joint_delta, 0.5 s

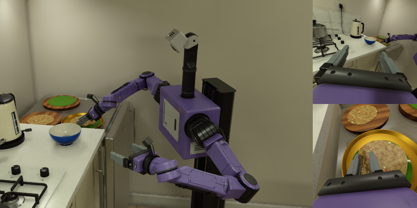R joints 109 96 60 134 7 77 57, 495 -423 32, 72 -34 -61, -43 -90 0, 28. L joints 152 113 49 111 128 75 -85, 448 344 246, 45 -89 -7, -89 -45 -5, 94. Torso joints 654. Base. Camera 759 1508 928, -32 -87 -38, -94 33 3

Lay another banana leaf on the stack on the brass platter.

R530522537496552525432490 B500500500
